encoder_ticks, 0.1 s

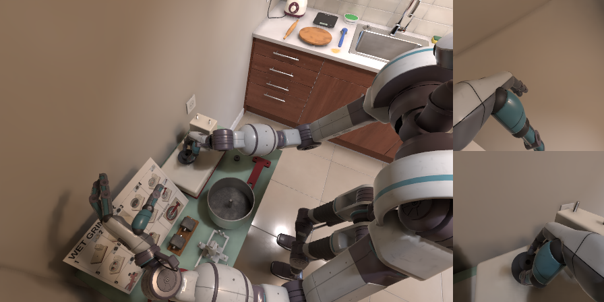R joints 33 13 -35 100 -12 -80 93, 736 -37 123, 37 33 -87, 68 -73 1, 27, tips 21 25 153, 22 90 154, 9 54 88. L joints 23 21 17 103 107 -43 7, 694 319 467, 33 -94 12, -84 -35 -41, 119, tips 21 14 152, 30 -130 154, 6 -130 154. Torso joints 550. Base. Camera 384 512 1030, 16 -56 -81, -94 -34 4
2423,2193,1645,3185,1909,1139,3110,27,21,25,153,22,90,154,9,54,88,2307,2284,2239,3221,3264,1555,2125,119,21,14,152,30,-130,154,6,-130,154,550,0,0,2048

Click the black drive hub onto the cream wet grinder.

2431,2198,1621,3197,1910,1121,3129,12,21,31,152,23,85,154,9,54,88,2307,2285,2240,3222,3264,1555,2126,119,21,13,152,30,-130,154,6,-130,154,550,0,0,2048
